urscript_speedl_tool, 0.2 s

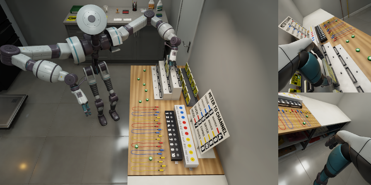R -409 1096 853, 0 100 0, 50 0 -86, 119, tips 21 -14 152, 30 130 154, 6 130 155. L 323 1114 1411, -14 99 -2, -1 2 100, 45, tips 21 -14 153, 21 -102 154, 9 -56 78. Base. Camera 2194, 1 73 68, 100 -1 0

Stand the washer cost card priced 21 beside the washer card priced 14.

speedl(in_tool([0.000, 0.000, 0.000, 0.00, 0.00, 0.00]), a=5) # right
rq_move(0) # right
set_thumb([0.000, 0.000, 0.000]) # right
set_index([0.000, 0.000, 0.000]) # right
set_middle([0.000, 0.000, 0.000]) # right
speedl(in_tool([-0.007, 0.001, 0.047, 0.00, 0.00, -0.02]), a=5) # left
rq_move(192) # left
set_thumb([0.000, 0.000, 0.000]) # left
set_index([0.000, 0.000, 0.000]) # left
set_middle([0.000, 0.000, 0.000]) # left
set_base([0.000, 0.000, 0.00])
